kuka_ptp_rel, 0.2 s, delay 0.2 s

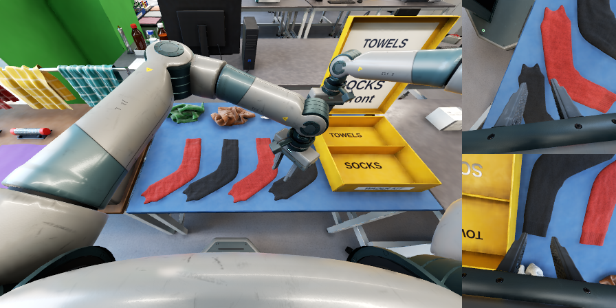R joints 104 48 -118 89 -80 73 -143, 651 -372 154, -1 0 -100, 0 100 0, 48. L joints 94 -10 -100 101 -88 79 -124, 405 -188 148, -1 1 -100, 82 58 0, 48. Torso joints 736. Base. Head 0 54. Camera 129 -3 651, 58 0 -82, 0 -100 0

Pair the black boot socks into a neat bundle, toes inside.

R: PTP_REL {A1 -2.41, A2 -0.53, A3 0.02, A4 -1.57, A5 -0.85, A6 -1.75, A7 -0.61}
L: PTP_REL {A1 -1.87, A2 -1.43, A3 -1.60, A4 -1.95, A5 -1.21, A6 -0.78, A7 -1.85}
